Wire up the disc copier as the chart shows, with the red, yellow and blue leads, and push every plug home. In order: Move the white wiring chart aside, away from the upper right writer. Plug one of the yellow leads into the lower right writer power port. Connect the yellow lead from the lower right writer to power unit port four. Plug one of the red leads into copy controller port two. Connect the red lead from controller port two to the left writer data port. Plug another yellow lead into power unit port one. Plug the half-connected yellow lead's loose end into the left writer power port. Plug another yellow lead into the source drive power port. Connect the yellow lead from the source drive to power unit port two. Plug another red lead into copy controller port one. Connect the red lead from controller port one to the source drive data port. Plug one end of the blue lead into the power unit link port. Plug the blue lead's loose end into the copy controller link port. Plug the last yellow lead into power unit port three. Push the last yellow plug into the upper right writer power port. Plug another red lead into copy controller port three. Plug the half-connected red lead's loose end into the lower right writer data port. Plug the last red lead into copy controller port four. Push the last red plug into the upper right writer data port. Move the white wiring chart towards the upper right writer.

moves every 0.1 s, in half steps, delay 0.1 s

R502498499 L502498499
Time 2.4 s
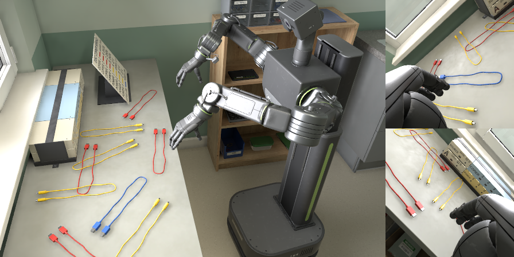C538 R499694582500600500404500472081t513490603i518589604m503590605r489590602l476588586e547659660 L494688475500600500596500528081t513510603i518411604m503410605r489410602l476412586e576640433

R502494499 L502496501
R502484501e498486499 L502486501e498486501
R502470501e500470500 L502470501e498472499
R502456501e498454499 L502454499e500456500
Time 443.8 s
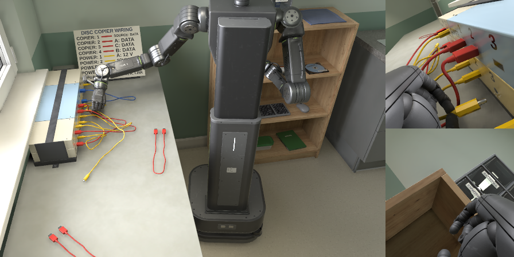C538 R581712677476549584461416538013t514521590i514557591m506537562r491534555l482532551e612694561 L382738588471592473478521595000t514469590i516457591m506462552r491464547l481464542e461692647

hold
L500498498
L495498495500498500500
L493498491500496500500
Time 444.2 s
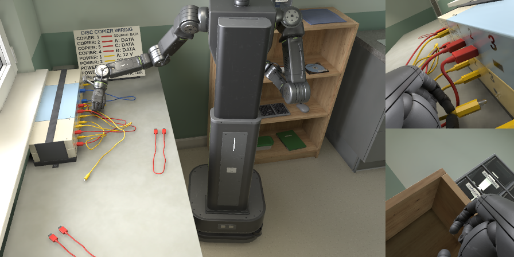C538 R581712677476549584461416538013t514521590i514557591m506537562r491534555l482532551e612694561 L382738588471592473478521595000t514470591i516457592m506462552r491464547l481464542e461692647

L491500489502494498500
L491500491
L489498495
L492498497
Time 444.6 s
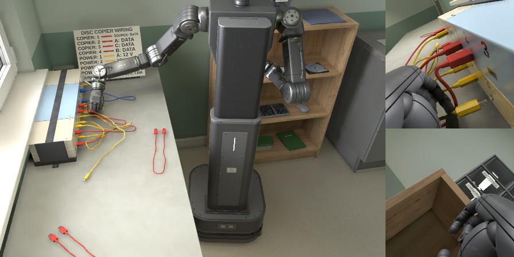C538 R581712677476549584461416538013t514521590i514557591m506537562r491534555l482532551e612694561 L380739587473592473475521595000t514470591i516457592m506462552r491464547l481464542e458691645

L492498499
L494498497
L494498499
L496498499t502490495i502510494
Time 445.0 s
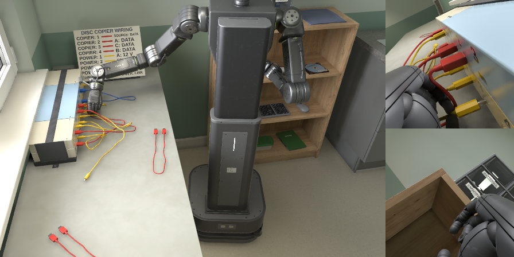C538 R581712677476549584461416538013t514521590i514557591m506537562r491534555l482532551e612694561 L379739586473592473475521595000t514470591i516457592m506462552r491464547l481464542e456691643

Lt502488494i502511493
Lt503487493i503513491
Lt503485492i503514490
Lt504484490i503515488
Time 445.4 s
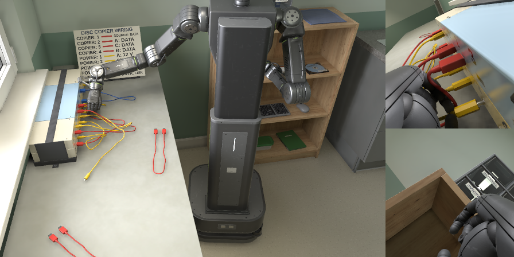C538 R581712677476549584461416538013t514521590i514557591m506537562r491534555l482532551e612694561 L378739586473592473475521595000t513469590i516457592m506462552r491464547l481464542e456691643

Lt504482489i504517487
L498496502
L497494504
L495492509
